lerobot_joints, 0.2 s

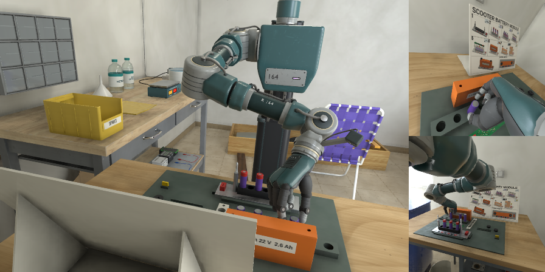R joints 78 8 -103 90 36 -93 140, 580 80 887, 28 17 -94, 70 -71 8, 20, tips 15 22 125, 15 72 125, 7 43 74, -10 41 66, -22 39 60. Torso joints 717. Base. Camera 1102 28 1250, -90 -26 -35, -29 96 4
{"j1.pos": 78.0, "j2.pos": 8.2, "j3.pos": -102.8, "j4.pos": 90.0, "j5.pos": 35.6, "j6.pos": -92.8, "j7.pos": 140.4, "grip.pos": 21, "thumb_x.pos": 15.0, "thumb_y.pos": 22.0, "thumb_z.pos": 124.5, "index_x.pos": 14.9, "index_y.pos": 71.7, "index_z.pos": 125.4, "middle_x.pos": 6.6, "middle_y.pos": 43.1, "middle_z.pos": 74.3, "ring_x.pos": -9.7, "ring_y.pos": 40.5, "ring_z.pos": 66.3, "little_x.pos": -21.7, "little_y.pos": 39.1, "little_z.pos": 59.6, "t1.pos": 716.7, "forward.pos": 0.0, "left.pos": 0.0, "turn_left.pos": 0.0}

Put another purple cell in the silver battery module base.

{"j1.pos": 78.1, "j2.pos": 8.3, "j3.pos": -102.7, "j4.pos": 90.1, "j5.pos": 35.7, "j6.pos": -92.9, "j7.pos": 140.4, "grip.pos": 20, "thumb_x.pos": 15.0, "thumb_y.pos": 24.9, "thumb_z.pos": 124.5, "index_x.pos": 14.9, "index_y.pos": 69.1, "index_z.pos": 125.4, "middle_x.pos": 6.5, "middle_y.pos": 43.3, "middle_z.pos": 73.8, "ring_x.pos": -9.7, "ring_y.pos": 40.6, "ring_z.pos": 66.3, "little_x.pos": -21.5, "little_y.pos": 39.2, "little_z.pos": 59.6, "t1.pos": 716.5, "forward.pos": 0.1, "left.pos": -0.2, "turn_left.pos": 0.0}
